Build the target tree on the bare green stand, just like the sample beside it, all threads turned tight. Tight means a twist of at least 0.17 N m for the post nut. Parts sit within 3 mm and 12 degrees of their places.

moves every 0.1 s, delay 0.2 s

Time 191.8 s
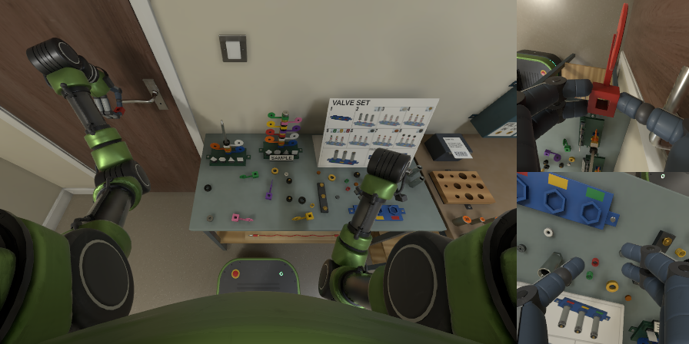C560 R597659322500600500408500462038t500472645i512527647m488527647e557656251 L373628386501600494494506600021t500520629i512483630m488481630e409620310 E500560

hold
L501499499
hold
hold
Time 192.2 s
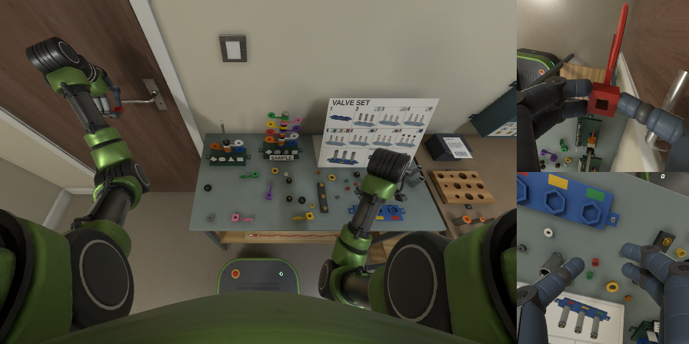C560 R597659322500600500408500462038t500472645i512527647m488527647e557656251 L372627386500600494493506600021t500520629i512483630m488481630e408620310 E500560

hold
L503498499
hold
hold
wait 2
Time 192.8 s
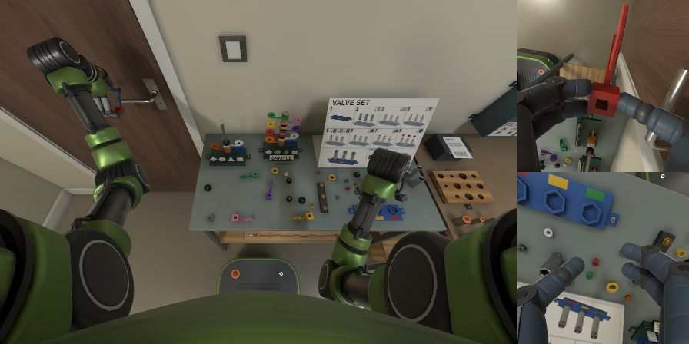C560 R597659322500600500408500462038t500472645i512527647m488527647e557656251 L373627386500600494493506600021t500520629i512483630m488481630e409620310 E500560

B500498500
B500492500
B500482500
B500471500
B500461500
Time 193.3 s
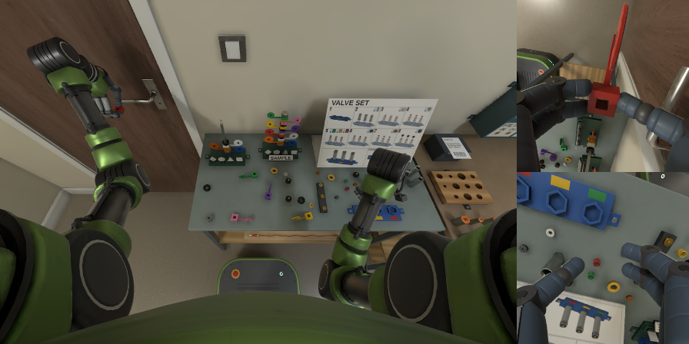C560 R598659322501600500408501462038t500472645i512527647m488527647e558656251 L374628386501600494493506600021t500520629i512483630m488481630e409620310 E500560

B500453500
B500446500
B500440500
B500436500
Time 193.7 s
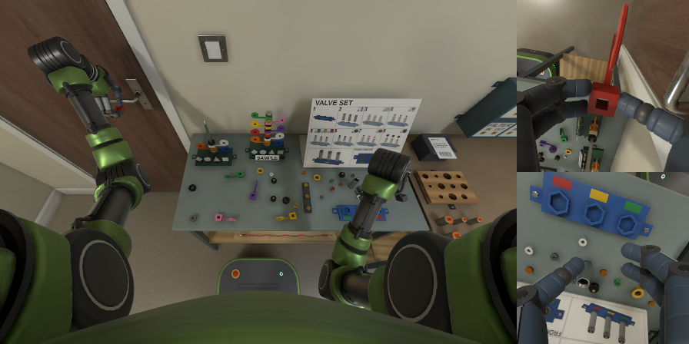C560 R598660322500600500408500462038t500472645i512527647m488527647e555656251 L374627387500600494493506600021t500520629i512483630m488481630e406620310 E500560

B500434499
B500433499
B500434500
Lt500491495i500506497 B500437500
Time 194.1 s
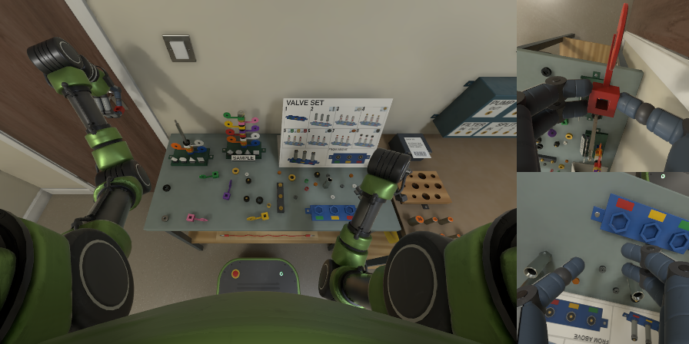C560 R597659322500600500408500462038t500472645i512527647m488527647e554656251 L373627386500600494493506600021t500520629i512483630m488481630e405620310 E500560

B500441500
B500447500
B500455500
B500464499
